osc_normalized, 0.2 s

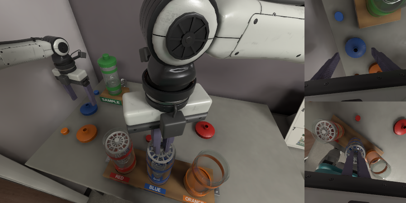R 292 -10 218, 0 0 -100, 26 -97 0, 12. L 579 362 73, -1 0 -100, -26 -96 0, 104. Base. Head 3 45. Camera 152 4 513, 70 4 -71, 5 -100 0

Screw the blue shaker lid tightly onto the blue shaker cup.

[0.000, 0.000, 0.000, 0.000, 0.000, 0.000, 1.00, -0.001, 0.004, -0.055, -0.009, 0.005, 0.010, -0.63, 0.000, 0.000, 0.000, 0.000, 0.000]
